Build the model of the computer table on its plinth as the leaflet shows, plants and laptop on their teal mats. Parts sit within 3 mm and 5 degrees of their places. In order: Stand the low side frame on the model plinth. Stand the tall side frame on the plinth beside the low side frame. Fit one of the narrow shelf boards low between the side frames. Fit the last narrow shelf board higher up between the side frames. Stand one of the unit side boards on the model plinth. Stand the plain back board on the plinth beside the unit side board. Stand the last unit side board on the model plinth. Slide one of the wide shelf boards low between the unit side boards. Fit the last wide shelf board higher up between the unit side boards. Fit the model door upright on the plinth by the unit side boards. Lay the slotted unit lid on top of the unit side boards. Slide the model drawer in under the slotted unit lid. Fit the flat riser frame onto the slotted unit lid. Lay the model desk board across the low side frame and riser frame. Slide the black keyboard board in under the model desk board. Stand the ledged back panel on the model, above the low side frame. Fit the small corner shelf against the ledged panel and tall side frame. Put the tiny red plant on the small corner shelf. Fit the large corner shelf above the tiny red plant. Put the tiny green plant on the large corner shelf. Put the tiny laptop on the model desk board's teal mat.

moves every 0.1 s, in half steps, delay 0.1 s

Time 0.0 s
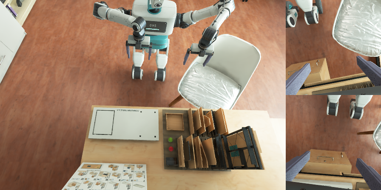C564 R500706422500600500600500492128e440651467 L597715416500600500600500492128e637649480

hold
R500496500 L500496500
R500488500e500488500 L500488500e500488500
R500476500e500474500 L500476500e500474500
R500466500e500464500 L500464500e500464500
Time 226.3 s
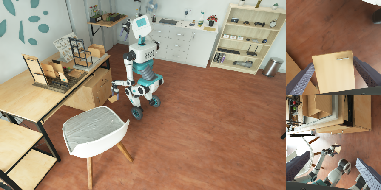C539 R442709835467574442540567563128e524691842 L422880707500600500570500429107e479781668

R500460500e500460500 L500458500e500460500
R500462500e500460500 L500460500e500460500
R500464500e500462500 L500462500e500460502
R500458500e498460500 L500460500e500460500
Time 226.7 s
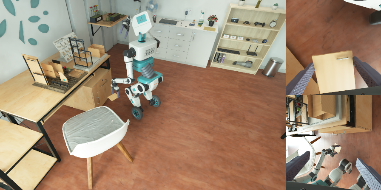C539 R442700835467574442540567563128e524682842 L422871707500600500570500429107e479772668

R500458500e498458500 L500460500e500460500
R500462500e500460500 L500460500e500460500
R500460500e500460500 L500458500e500460500
R500460500e500460500 L500460500e500460500
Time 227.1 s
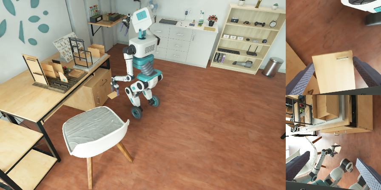C539 R442691835467574442540567563128e523674842 L422862707500600500570500429107e479763668

R500462500e500460500 L500464500e500460502
R500460500e500460500 L500460500e500460500
R500458500e500460500 L500458500e500460500
R500458500e498458500 L500458500e500460500
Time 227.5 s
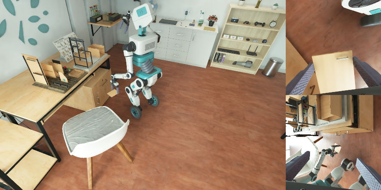C539 R442683835467574442540567563128e524665842 L422854707500600500570500429107e479754668

R500460500e500460500 L500460500e500460500
R500462500e500460500 L500460500e500460500
R500462500e500462500 L500462500e500460500
R500460500e500460500 L500462500e500460500
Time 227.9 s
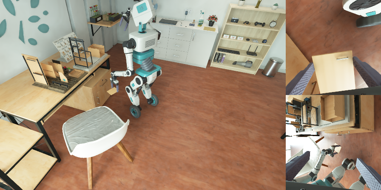C539 R442673835467574442540567563128e523655842 L422844707500600500570500429107e479745668

R500462500e500460500 L500460500e500460500
R500460500e500460500 L500458500e500460500
R500460500e500460500 L500460500e500460500
R500462500e500460500 L500462500e500460500
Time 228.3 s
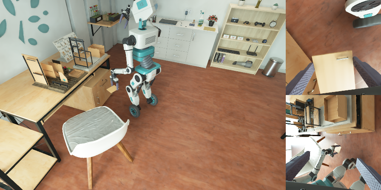C539 R442664835467574442540567563128e523647842 L422835707500600500570500429107e479736668

R500462500e500462500 L500462500e498460501
R500466500e501464502 L500466500e498460501
R500472500e505468503 L500472500e497462503
R500480500e503476503 L498478500e497472503
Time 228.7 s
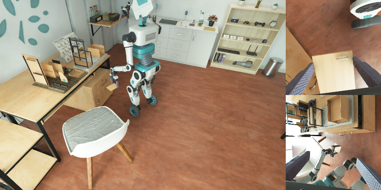C539 R442656835467574442540567563128e524638842 L422827707500600500570500429107e478727669

R500486500e500486500 L500486500e500484502
L500492502
hold
hold
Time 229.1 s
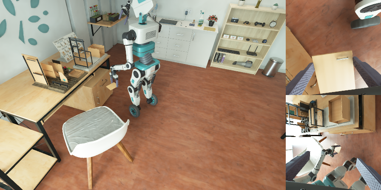C539 R442653835467574442540567563128e524635843 L422824707500600500570500429107e478723669

hold
R501494494506504508500 L492482508501498504500
R503488488513508515500 L483462521502498507500
R508484483521512524500 L476444533504498511500
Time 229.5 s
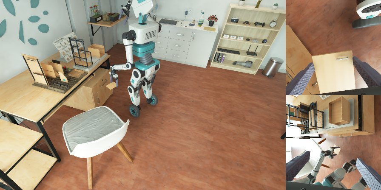C539 R442652834463575445539566564128e526635844 L421821709498600501571502429107e478723669

R508480477526516529500 L467432542505496514500
R509476471529518534500e591512522 L461418550505494515500
R509472469532520537500e593502514 L453404557506494520500
R511474472527516531500e572502507 L452398563507494522500
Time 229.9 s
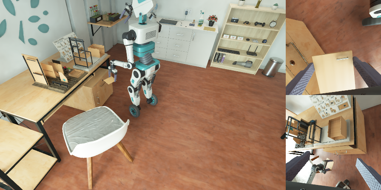C539 R443648829440573468533560573128e545639850 L413804719486599504572513432107e481723671

R510480476519510523500 L450396564507494522500
R503490486511506513500 L445400565505490522500
L443404565503488521500e475510552
L439408566501484523500e465508561
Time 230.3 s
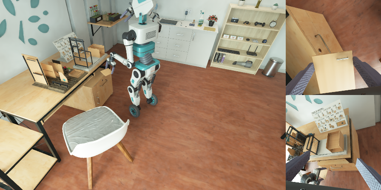C539 R445644825427566482531554578128e556639851 L403784731471596507573526437107e480725678

L434412569498482524500e459506577
L431420566496480516500e441500593
L428430561498478501500e419488604
L421442555498480483500e395468613
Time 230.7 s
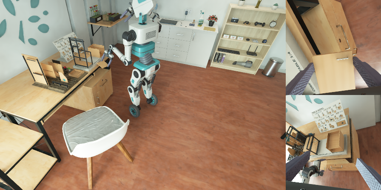C539 R445644825427566482531554578128e556639851 L388765746457590501576537447107e469726696

L418452550498480467500e371444617
R500500500 L423458547499480461500e368424604
L430464543501484463500
L440476535502486467500
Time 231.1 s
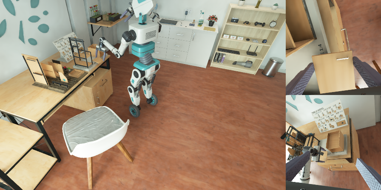C539 R445644825428566482531554578128e556639851 L369753758482598492591514461107e443714720

L455494526502488476500
L471508518503494486500
L486516507
L495516503
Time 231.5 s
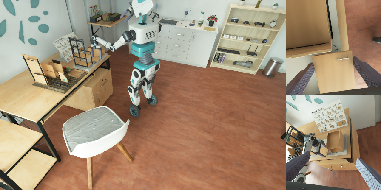C539 R445644825428566482531554578128e556639851 L361752763499600492595498468107e425697729

L500510502500500502500
hold
hold
hold
L500504498
